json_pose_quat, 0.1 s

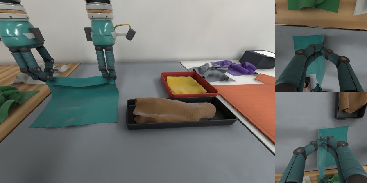R 487 89 91, -6 -1 -100, -100 -5 6, 0, tips 0 -6 146, 12 6 147, -12 6 147. L 475 293 91, -5 0 -100, 100 7 -5, 0, tips 0 7 146, 12 -4 147, -12 -5 147. Base. Head 0 38. Camera 194 0 248, 79 0 -62, 0 -100 0
{"right": {"position": [0.487, 0.089, 0.091], "rotation": [0.022, 0.725, -0.688, -0.019], "gripper": 0.000, "thumb": [0.000, -0.006, 0.146], "index": [0.012, 0.006, 0.147], "middle": [-0.012, 0.006, 0.147]}, "left": {"position": [0.475, 0.293, 0.091], "rotation": [0.018, -0.683, -0.730, 0.018], "gripper": 0.000, "thumb": [0.000, 0.007, 0.146], "index": [0.012, -0.004, 0.147], "middle": [-0.012, -0.005, 0.147]}, "base": [0.000, 0.000, 0.000], "head": [0.001, 0.663]}

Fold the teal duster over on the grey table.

{"right": {"position": [0.473, 0.086, 0.092], "rotation": [0.038, 0.724, -0.688, -0.037], "thumb": [0.000, 0.011, 0.137], "index": [0.012, -0.006, 0.142], "middle": [-0.012, -0.008, 0.140]}, "left": {"position": [0.460, 0.292, 0.092], "rotation": [0.036, -0.683, -0.729, 0.035], "thumb": [0.000, -0.010, 0.137], "index": [0.012, 0.009, 0.140], "middle": [-0.012, 0.009, 0.140]}}
